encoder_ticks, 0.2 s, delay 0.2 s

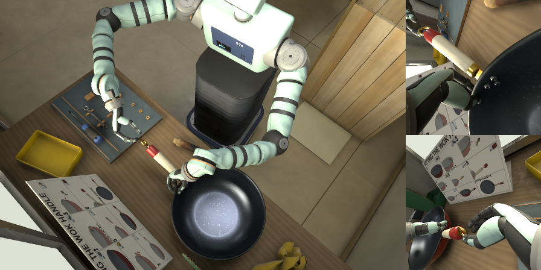R joints 83 64 -64 91 -74 37 -113, 640 -79 160, -13 97 -21, 83 -1 -55, 15, tips 13 26 104, 18 53 105, 3 53 106. L joints 76 36 -31 75 86 -92 -31, 702 138 82, 46 28 -84, -11 96 26, 0, tips 12 -34 103, 18 -43 105, 3 -43 103. Torso joints 129. Base. Camera 905 305 1070, -39 -20 -90, -55 83 6
2995,2776,1322,3081,1210,2474,758,15,13,26,104,18,53,105,3,53,106,2912,2463,1692,2900,3026,1006,1691,0,12,-34,103,18,-43,105,3,-43,103,129,0,0,2048

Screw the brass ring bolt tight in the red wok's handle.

2987,2769,1327,3081,1211,2463,750,14,13,26,104,18,53,105,3,52,106,2911,2464,1692,2902,3025,1007,1692,0,20,-75,72,15,-17,87,5,-22,86,129,0,0,2048
